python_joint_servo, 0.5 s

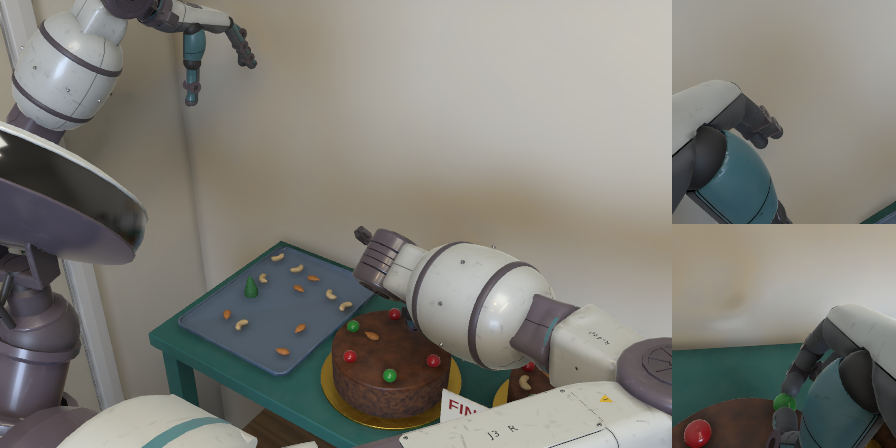R joints 122 44 -101 116 45 -85 120, 760 -122 943, 19 18 -96, 80 -60 5, 5, tips 25 39 133, 27 73 135, 9 55 81. L joints 103 47 -27 101 56 -98 22, 791 345 1289, 22 -1 -98, -97 12 -22, 119, tips 22 14 152, 30 -130 154, 6 -130 154. Torso joints 405. Camera -131 -520 1726, 71 48 -52, 55 -84 -2
right.servo_j([2.135, 0.759, -1.759, 2.030, 0.793, -1.477, 2.098])
right.gripper.move(0.005)
right.move_thumb(0.025, 0.039, 0.133)
right.move_index(0.027, 0.073, 0.135)
right.move_middle(0.009, 0.055, 0.081)
left.servo_j([1.792, 0.827, -0.468, 1.764, 0.986, -1.704, 0.383])
left.gripper.move(0.119)
left.move_thumb(0.022, 0.014, 0.152)
left.move_index(0.030, -0.130, 0.154)
left.move_middle(0.006, -0.130, 0.154)
torso.move(0.405)

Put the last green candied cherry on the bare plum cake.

right.servo_j([2.111, 0.758, -1.764, 2.027, 0.766, -1.469, 2.108])
right.gripper.move(0.000)
right.move_thumb(0.024, 0.042, 0.132)
right.move_index(0.027, 0.070, 0.134)
